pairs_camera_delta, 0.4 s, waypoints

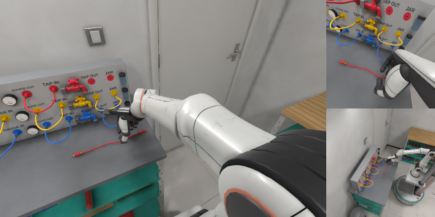R -194 129 698, -29 85 44, -36 -52 77, 11, tips 24 43 155, 25 90 157, 9 62 105, -14 57 94, -30 56 83. Base. Head -23 38. Camera 594, 0 -78 -62

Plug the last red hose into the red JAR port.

position x=-150 y=+52 z=-40 rotation rx=-2.5 ry=-13.6 rz=+0.0 grip=-1 thumb thumb_x=+0 thumb_y=+0 thumb_z=+0 index index_x=+0 index_y=+0 index_z=+0 middle middle_x=-1 middle_y=+0 middle_z=+0 ring ring_x=+0 ring_y=+0 ring_z=+0 little little_x=+0 little_y=-1 little_z=+2 | base forward=+0 left=+0 turn_left=+0.0
